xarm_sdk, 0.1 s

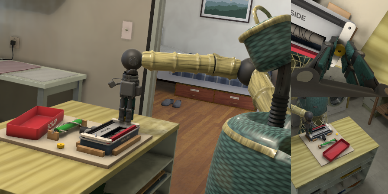R 773 -111 95, 0 0 -100, 56 -83 0, 22. Camera -547 1063 575, 70 -68 -22, -67 -73 11
arm.set_servo_cartesian([773.2, -111.1, 95.0, -179.9, 0.1, 34.1])
arm.set_gripper_position(164)

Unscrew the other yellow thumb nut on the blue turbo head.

arm.set_servo_cartesian([773.5, -111.4, 92.7, -179.5, 0.4, 34.0])
arm.set_gripper_position(393)
